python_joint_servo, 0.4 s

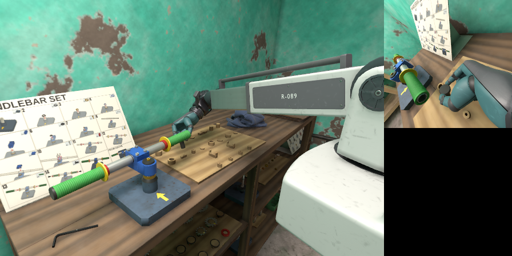R joints 7 76 204 51 -99 -25, 626 95 80, -75 48 -45, 64 69 -33, 9, tips 15 25 122, 15 64 123, 7 33 70, -8 28 64, -17 31 57. Torso joints 687. Base. Camera -58 510 433, 77 -53 -36, -56 -83 2
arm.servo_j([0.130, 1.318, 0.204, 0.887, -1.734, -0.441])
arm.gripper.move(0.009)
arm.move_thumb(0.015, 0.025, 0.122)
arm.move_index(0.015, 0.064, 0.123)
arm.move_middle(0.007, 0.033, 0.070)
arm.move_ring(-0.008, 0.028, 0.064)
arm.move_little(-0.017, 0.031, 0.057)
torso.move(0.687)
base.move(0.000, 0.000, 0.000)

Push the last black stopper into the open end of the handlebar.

arm.servo_j([0.142, 1.325, 0.198, 0.839, -1.748, -0.208])
arm.gripper.move(0.000)
arm.move_thumb(0.016, 0.037, 0.118)
arm.move_index(0.017, 0.054, 0.121)
arm.move_middle(0.007, 0.032, 0.071)
arm.move_ring(-0.008, 0.029, 0.064)
arm.move_little(-0.016, 0.031, 0.058)
